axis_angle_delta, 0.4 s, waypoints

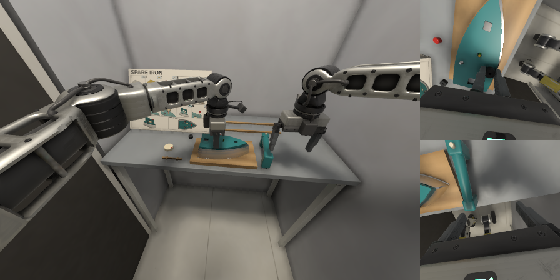R 499 -225 113, 0 0 -100, 3 -100 0, 110. L 537 21 82, 0 0 -100, -100 -9 0, 20. Base. Camera 126 8 414, 79 7 -61, 9 -100 0

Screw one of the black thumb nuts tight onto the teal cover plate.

right position: 0.0 0.0 0.0; rotation: 0.44 0.00 0.90 0.3
left position: -0.1 0.0 0.1; rotation: 0.00 0.00 -1.00 52.3; gripper: 1.6
base: 0.0 0.0 0.0
